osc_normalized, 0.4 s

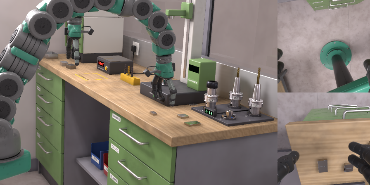R 607 -493 1022, 17 1 -99, 34 94 7, 79, tips 0 -49 146, 12 48 147, -12 48 147. L 530 -54 1114, 0 0 -100, -52 -85 0, 126, tips 0 75 145, 12 -74 147, -12 -74 147. Camera -766 -1522 1460, 74 63 -24, 66 -75 5

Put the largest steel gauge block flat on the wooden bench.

done
